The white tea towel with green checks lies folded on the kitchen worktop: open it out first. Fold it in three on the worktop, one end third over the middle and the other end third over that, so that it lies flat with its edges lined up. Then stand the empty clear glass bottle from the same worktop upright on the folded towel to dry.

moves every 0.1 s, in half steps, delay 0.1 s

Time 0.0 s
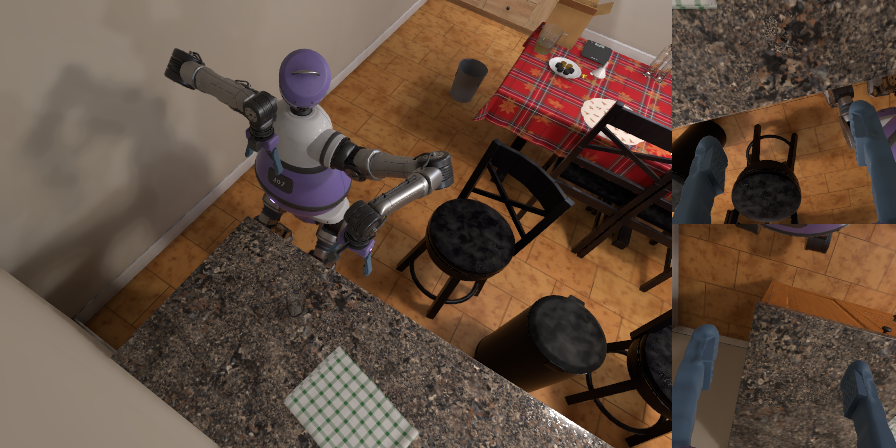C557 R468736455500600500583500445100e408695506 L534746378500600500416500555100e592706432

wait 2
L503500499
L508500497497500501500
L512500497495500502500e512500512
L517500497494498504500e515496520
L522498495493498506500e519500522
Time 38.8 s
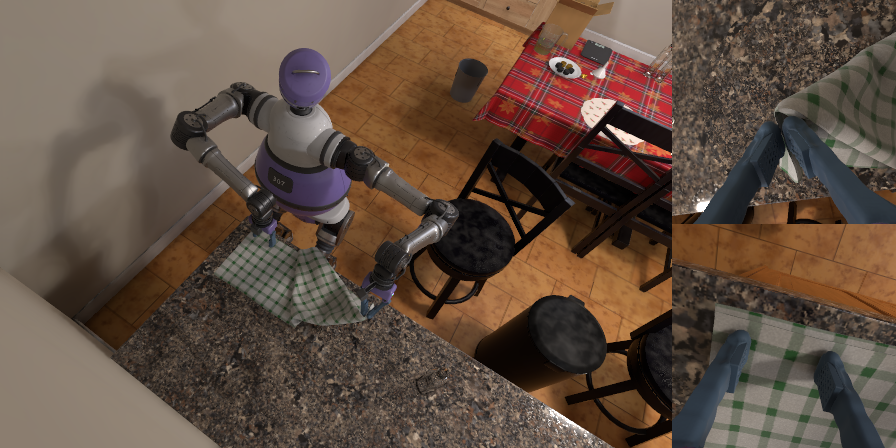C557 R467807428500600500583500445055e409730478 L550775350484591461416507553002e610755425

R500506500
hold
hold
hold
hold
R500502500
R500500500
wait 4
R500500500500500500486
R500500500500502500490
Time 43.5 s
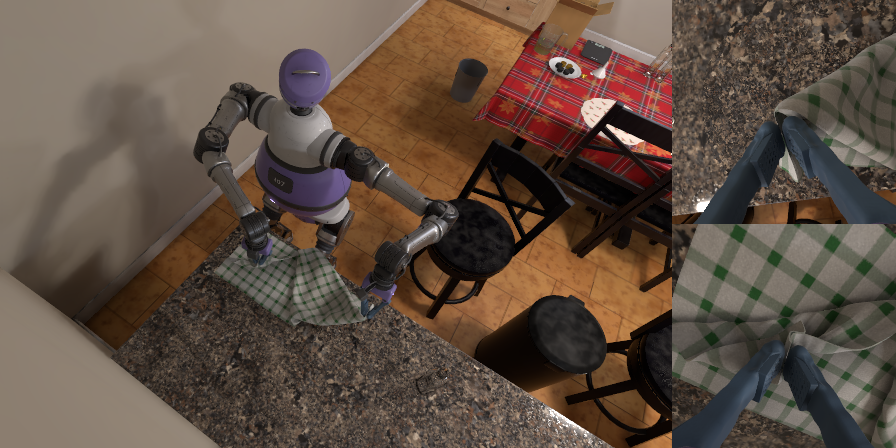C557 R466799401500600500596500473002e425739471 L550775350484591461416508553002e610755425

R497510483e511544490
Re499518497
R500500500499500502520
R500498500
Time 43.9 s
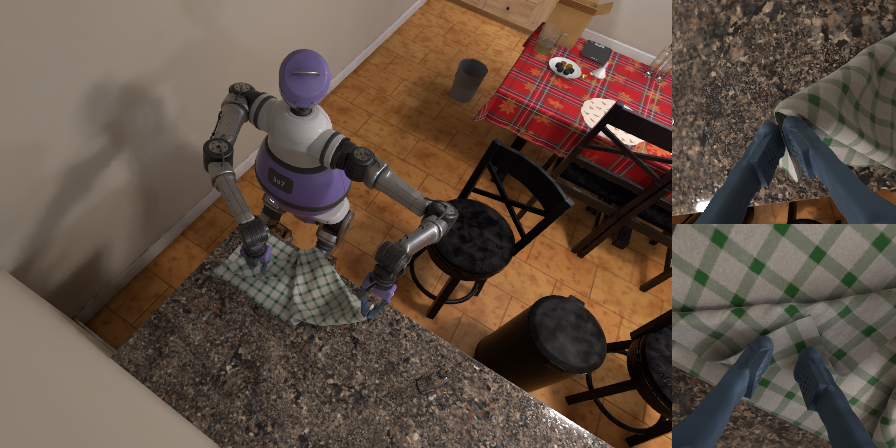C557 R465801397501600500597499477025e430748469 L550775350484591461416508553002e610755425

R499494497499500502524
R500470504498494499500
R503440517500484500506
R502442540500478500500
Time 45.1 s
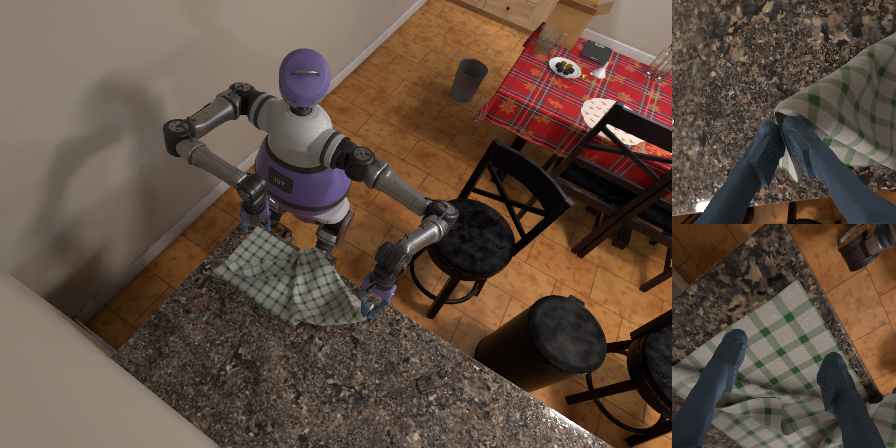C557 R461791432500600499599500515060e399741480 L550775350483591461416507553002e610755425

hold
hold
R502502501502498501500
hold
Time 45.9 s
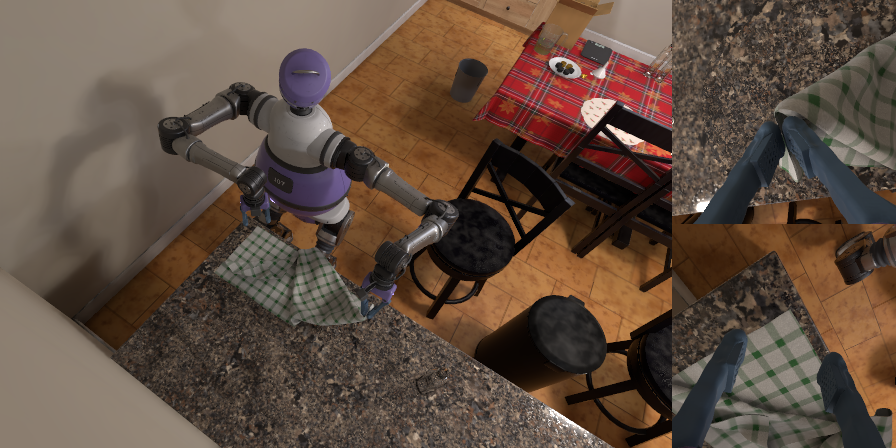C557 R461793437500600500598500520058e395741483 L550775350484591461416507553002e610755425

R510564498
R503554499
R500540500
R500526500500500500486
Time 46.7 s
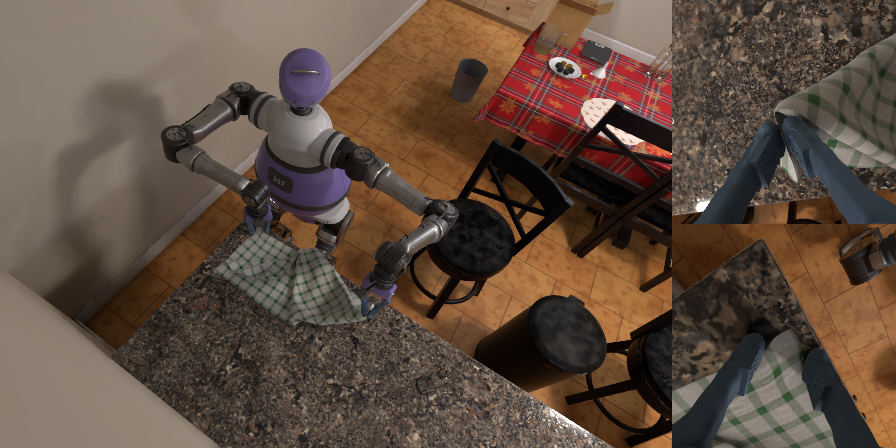C557 R462807437499600499598501519033e396749481 L550775350483591461416507553002e610755425

R501508503503500499490
R501506503503502499490
R502506501501500498490
R500504500501498498493
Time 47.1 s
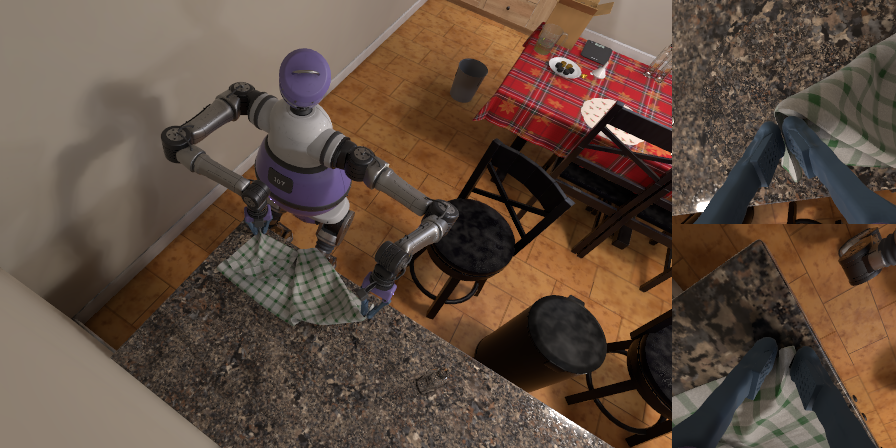C557 R462808437500600499598500519013e396749481 L550775350484591461416507553002e610755425

R500504500500500500494
R500502500500502500495
hold
R500500500503498499500
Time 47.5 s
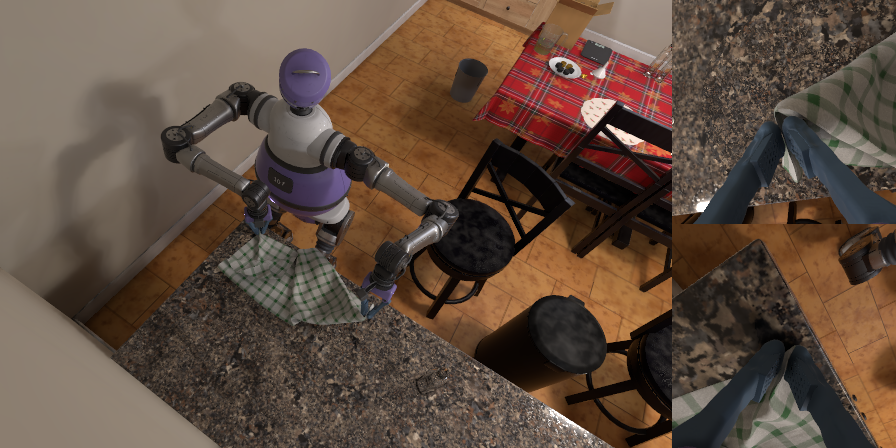C557 R462808437500600499598500519002e395749481 L550775350484591461416507553002e610755425

R500488500
R500474500
R499466502
R499466502
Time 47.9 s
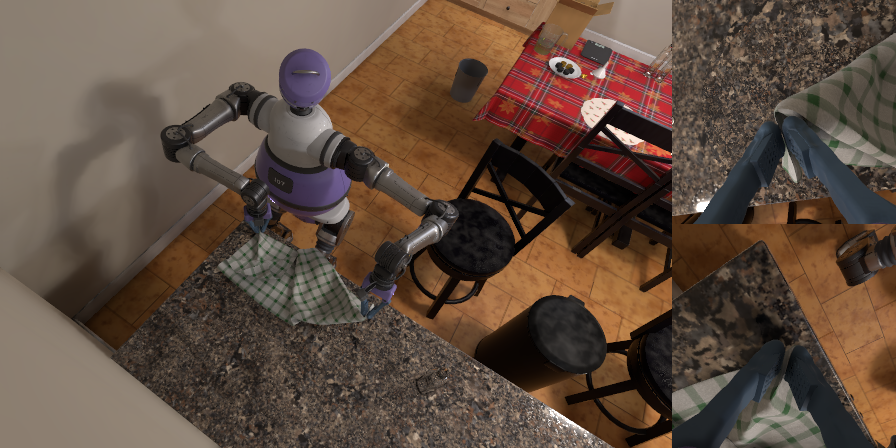C557 R462805437500600500598500520002e395748481 L550775350484591461416507553002e610755425

R500478500
hold
hold
hold
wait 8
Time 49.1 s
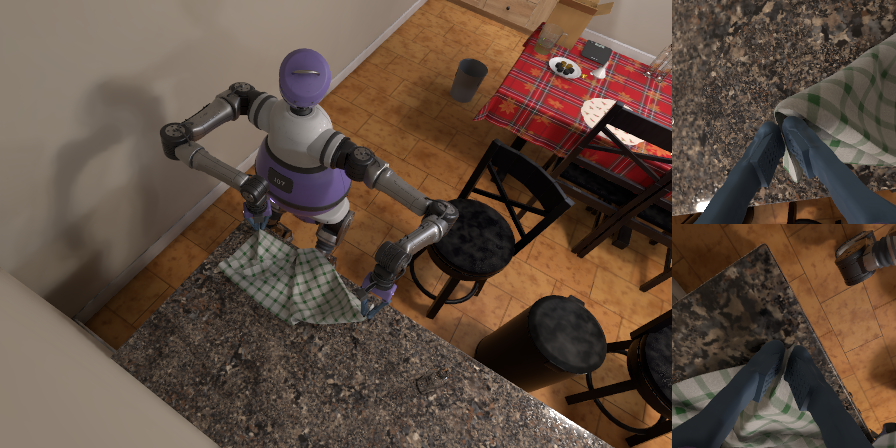C557 R462801437500600500598500520002e396746481 L550775350484591461416507553002e610755425

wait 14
R496454498490508493500 L504472502494500504500
R493408497481516485500 L505444504487500505500
R489390500478518481500 L505430509484500506500
R490392498480518480500 L506432507484500506500
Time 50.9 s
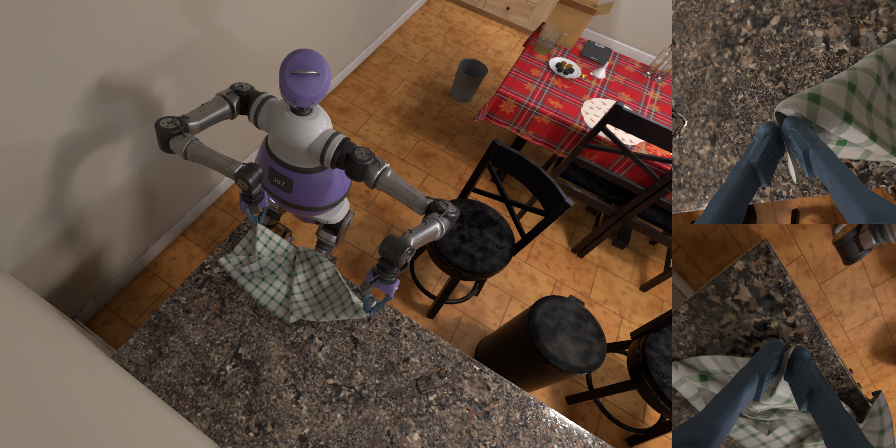C557 R461788436507599490599494513002e392742484 L551767351481588456416509553002e611755426

R492392494480518480500 L507436503486500507500
R491392496480518482500e477456536 L507434503486500507500
R492392499480520482500 L507432508483500508500
R492392499479520479500 L507430510483500508500
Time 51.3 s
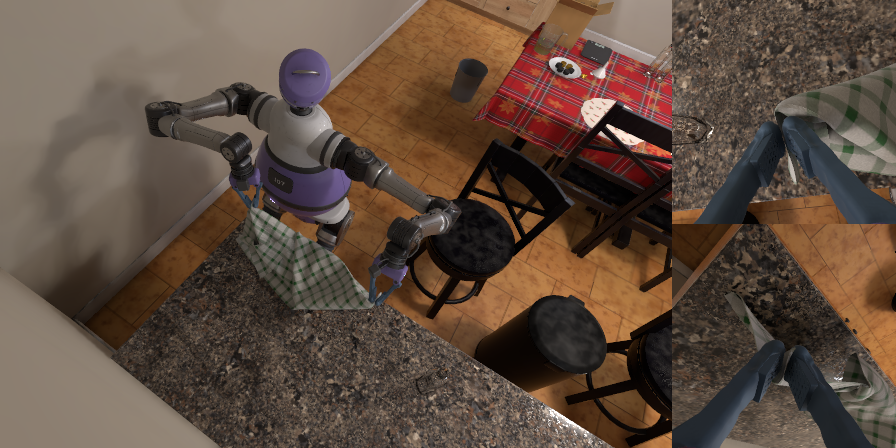C557 R459763436519594473598481501002e385733492 L552752352477581446415510552002e612754427

R494392499479520479500 L510428511484500506500
R495392502478520481500 L512424512484500506500
R498392505476520480500 L514420517483500508500
R499396506477520479500 L516418523481500507500
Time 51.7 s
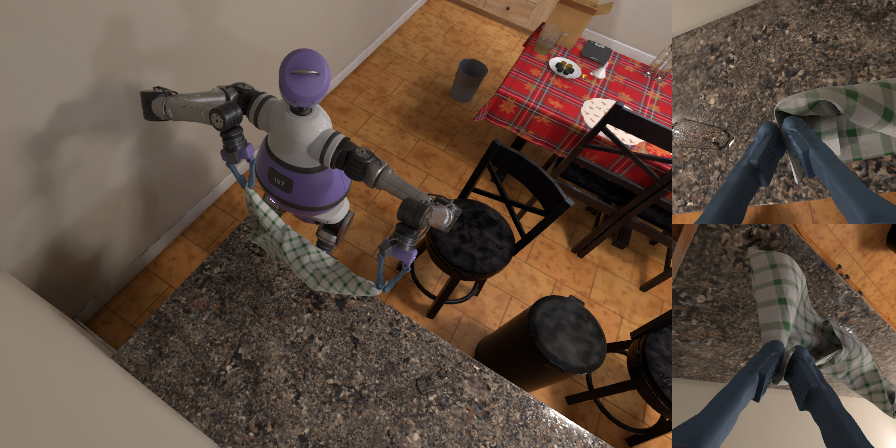C557 R458739436527585454593465490002e382726500 L554735355472572436415512551002e612753428

R500398509477520479500 L519416526481500507500
R502400510477522479500 L521414527483500508500
R505404513477522479500e498464534 L523412532483500508500
R506406516476520480500 L524410535481498507500
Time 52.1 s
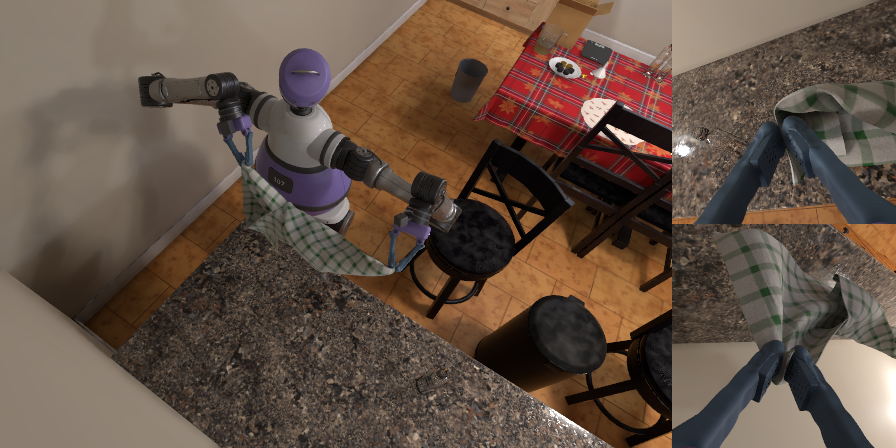C557 R458717438531570436584448484002e380719506 L559716361468561428414513549002e611751427

R507408519476520480500 L526410536481498507500e487476490
R510410517475522478500 L528410536483500508500e485470489
R513416521475522478500 L529414539483500508500e485474489
R515426526478518481500 L531426544484500506500e488476492
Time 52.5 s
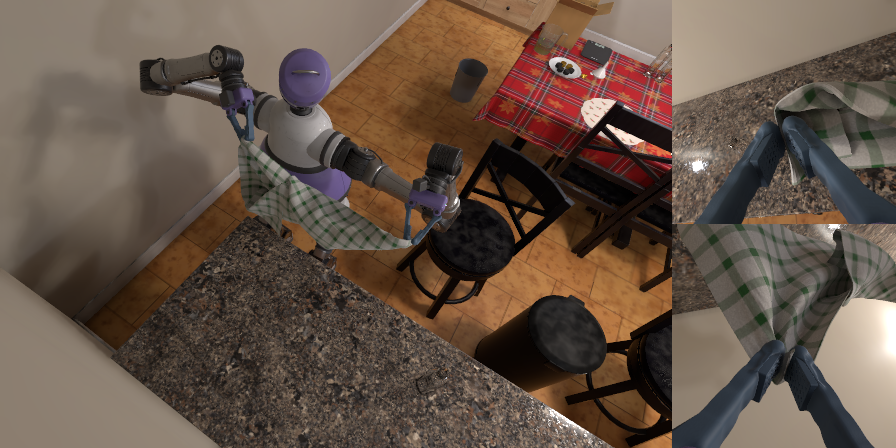C557 R460697442529552419572433482002e382711513 L565696369465549420413515547002e608746424

R527460543492512490500 L536462556495500502500e497484501
R539496559503506497500 L543496565503500497500e511494514
R535538553510502502500 L540538553511498496500e529518528
R522578534515500505500 L525578533514500493500e543546541
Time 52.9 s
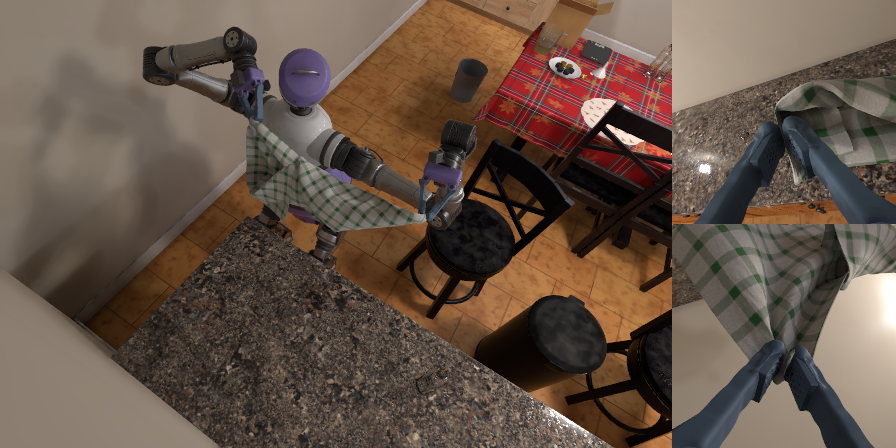C557 R467691452525546415566427480002e385703518 L573690382465546419413515546002e608743424

R508604512518500504500 L508604512517500492500
R502608501515500505500 L501610503516500494500
R500576500510500502500 L500576500511502496500
R499530502 L499530502
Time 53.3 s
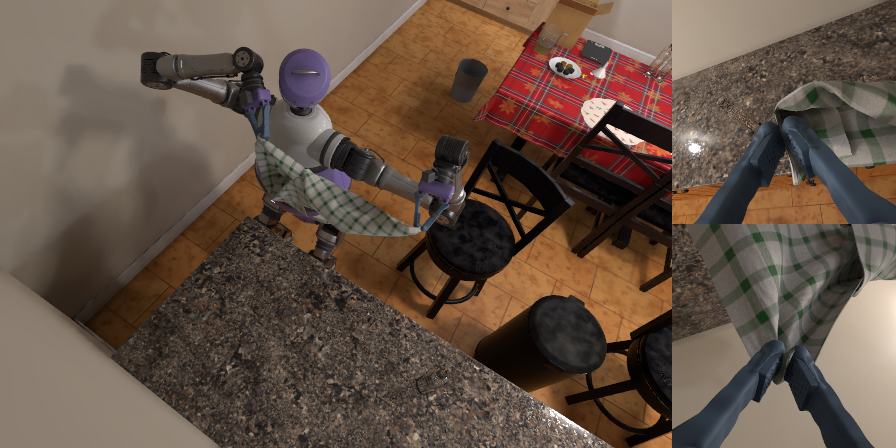C557 R469713455523556421568432472002e382708516 L575713385467557424413514548002e619756438

R497506501502500501500
hold
L501500498
R502498501
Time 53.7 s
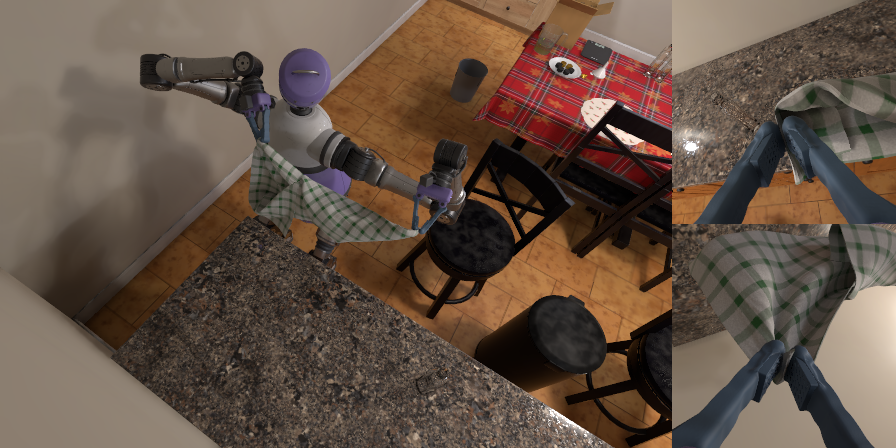C557 R469714455523557421568433471002e382708516 L575714385467557425414514548002e619757438

hold
R502498501
hold
R500498500
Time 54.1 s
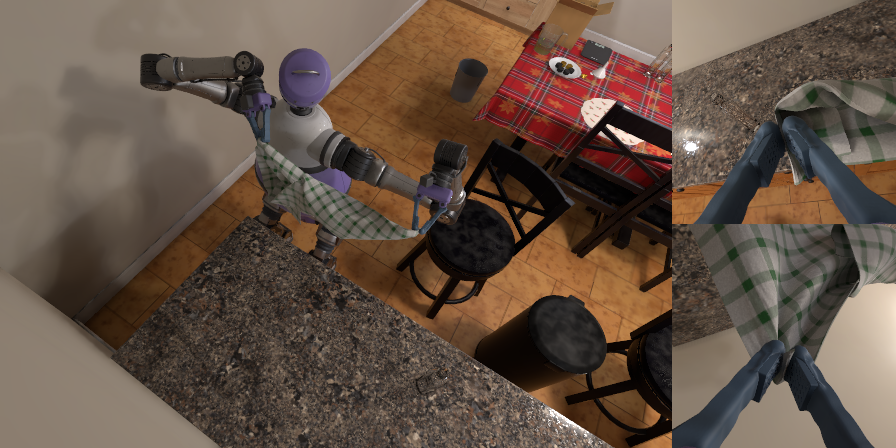C557 R469714455523557421568433471002e382708516 L575714385467557425414514549002e619757438

hold
hold
hold
hold
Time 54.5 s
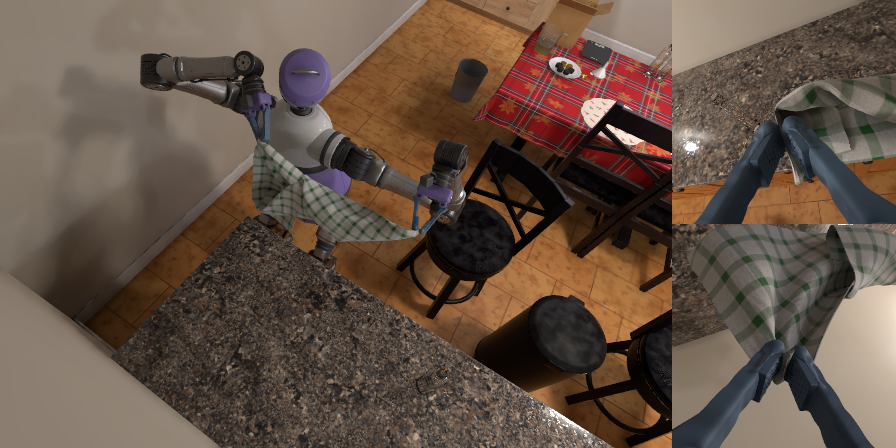C557 R469713455523557421568433471002e382708516 L575714385467557425414514548002e619757438

hold
hold
hold
hold
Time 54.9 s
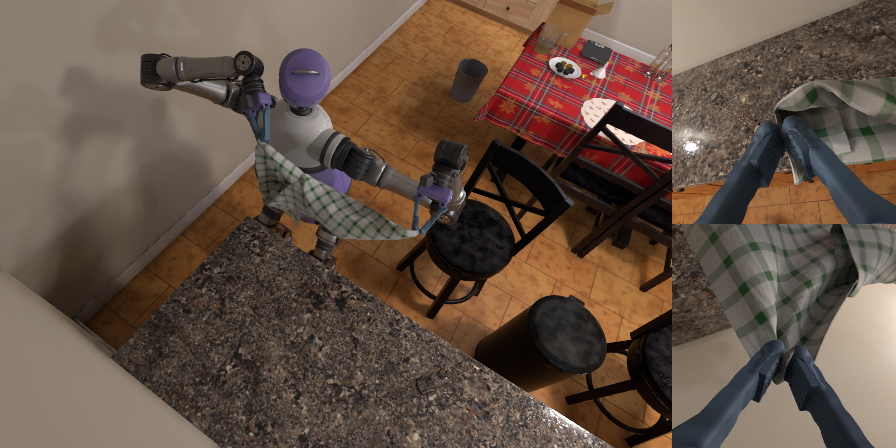C557 R469713455523557421568433471002e382708516 L575714385467557425414514548002e619757438

hold
hold
hold
hold
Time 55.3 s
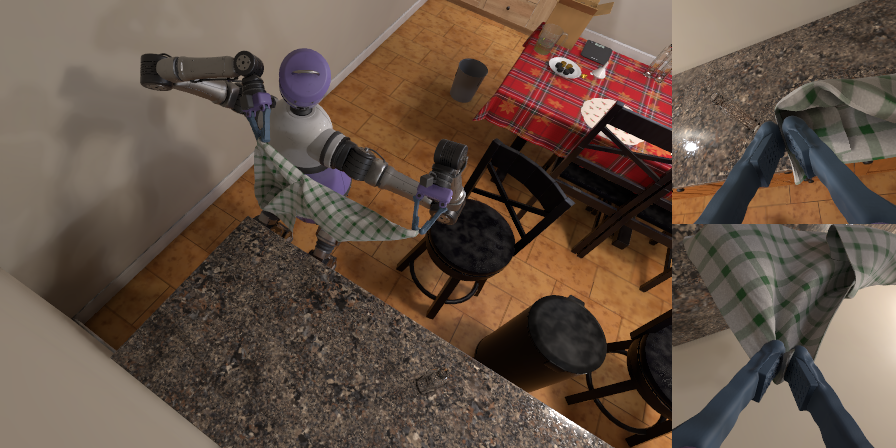C557 R469713455523557421568433471002e382708516 L575714385467557425414514548002e619757438

hold
hold
hold
hold
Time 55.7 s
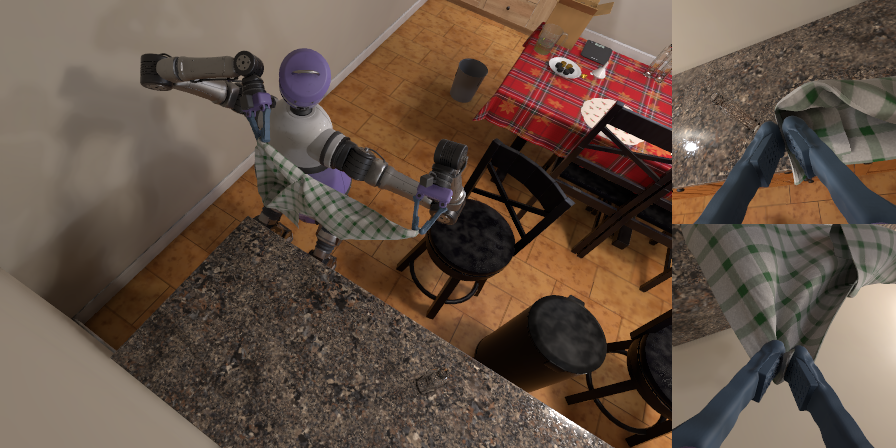C557 R469713455523557421568433471002e382708516 L575714385467557425414514549002e619757438

hold
hold
hold
hold
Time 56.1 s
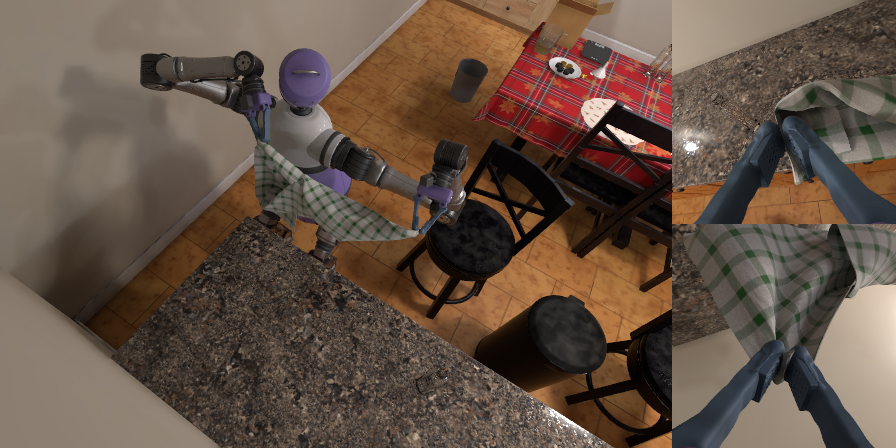C557 R469713455523557421568433471002e382708516 L575714385467557425414514549002e619757438

hold
hold
hold
hold
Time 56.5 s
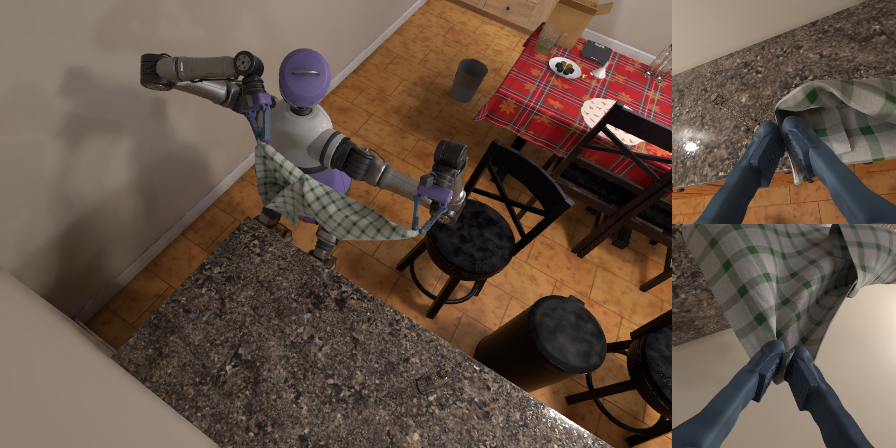C557 R469713455523557421568433471002e382708516 L575714385467557425414514548002e619757438

hold
hold
hold
hold
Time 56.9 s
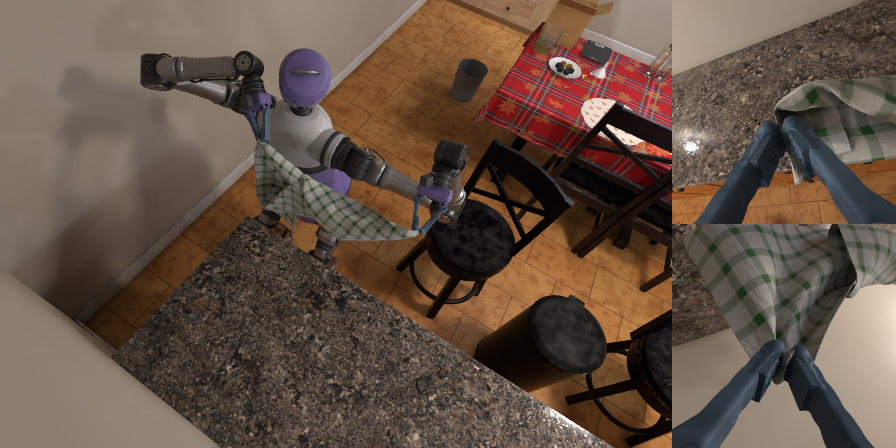C557 R469713455523557421568433471002e382708516 L575714385467557425414514548002e619757438

hold
hold
hold
hold
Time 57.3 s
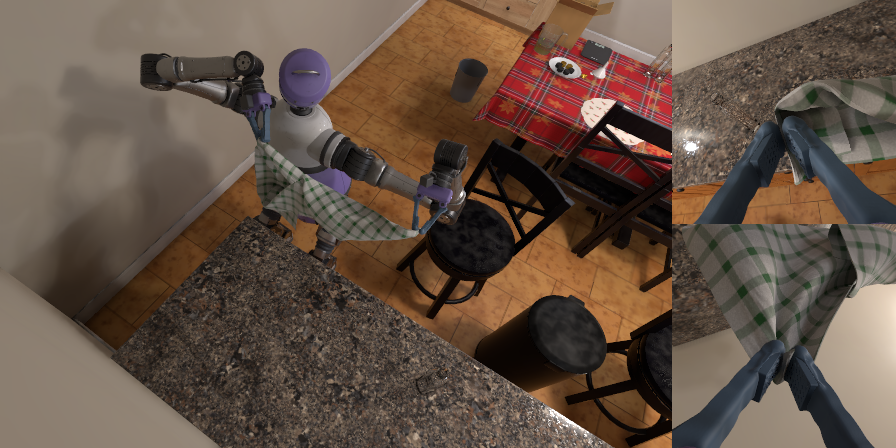C557 R469713455523557421568433471002e382708516 L575714385467557425414514548002e619757438

hold
hold
hold
hold
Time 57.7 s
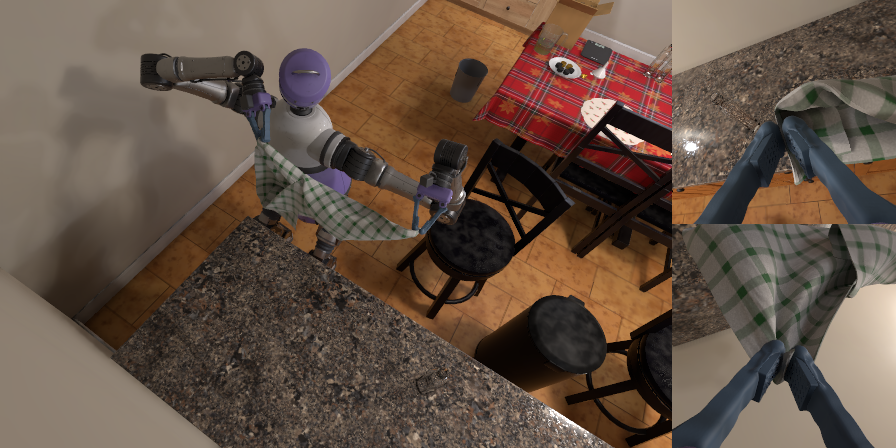C557 R469713455523557421568433471002e382708516 L575714385467557425414514548002e619757438

hold
hold
R497474501499500497500 L479534513514504504500
R496448500495498496500 L458570525527508508500
R496440500494498495500 L452584529533510510500
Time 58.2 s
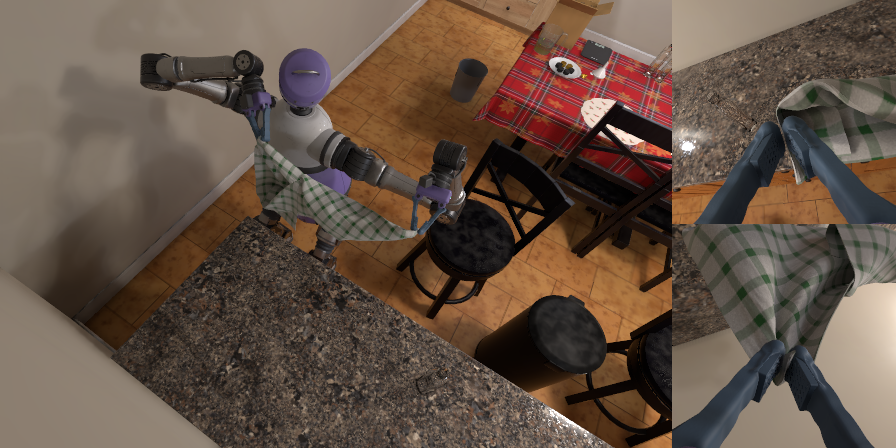C557 R469711455524557421568432472002e382707516 L573717386466560428414511550002e620757439

R496440498492500494500 L451584531535512509500e511520525
R495440498494500495500 L449580532535514509500e509522519
R495440498493498497500 L444578532534512511500
R496442500492498494500 L441576535534512511500
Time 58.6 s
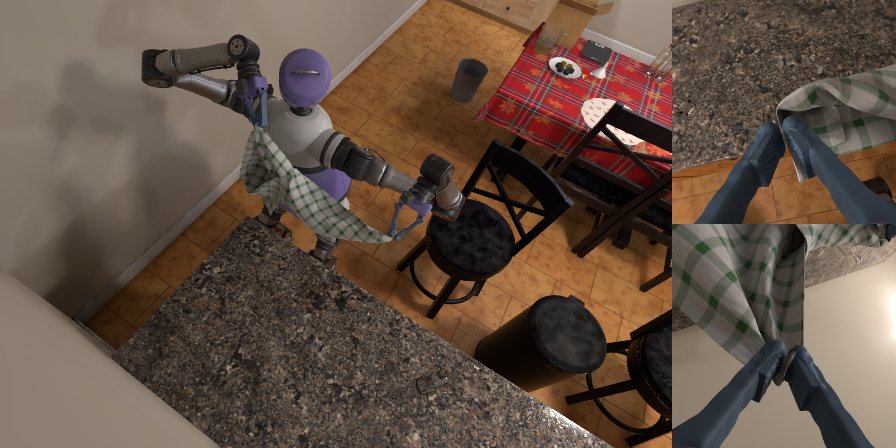C557 R467696455527551419565428476002e384705518 L560737393455574450419489558002e623763446

R496446500492500494500 L436572539533512510500
R496446500494500495500 L431566541533512510500
R496448498494498495500 L428562542533512510500
R496450498494498495500 L425560545533512510500
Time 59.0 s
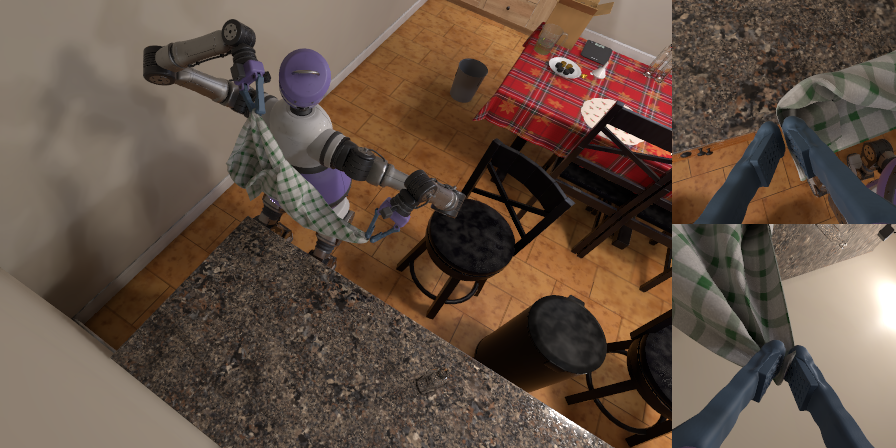C557 R467684455530546416563424481002e386703518 L546752402446580474426468559002e624763449

R496452498494498495500 L422556546533512510500e493498486
R497452501494498495500 L422554546531512509500
R496454498494500495500 L423554544531512509500
R496454498493500497500 L423554544533510510500
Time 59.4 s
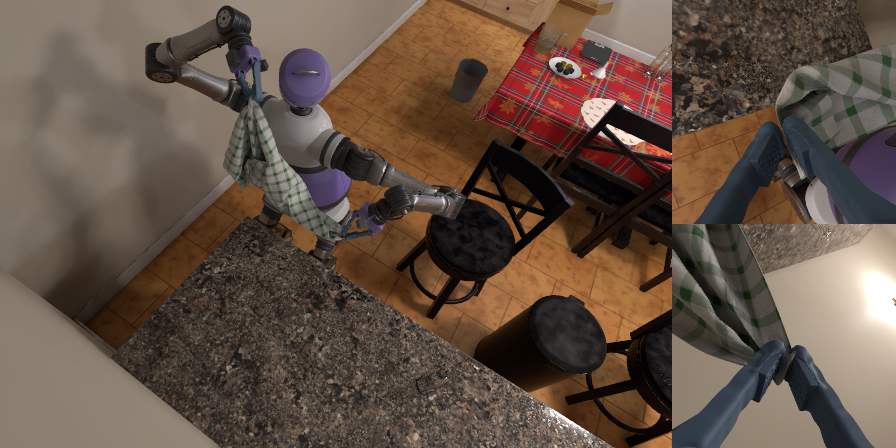C557 R466675455532542415560422485002e387701519 L531763411440580496433452556002e623762447

R496456498494498495500 L427550542528510510500
R497472501495498496500 L455532528517506506500
L485510509505502502500
hold
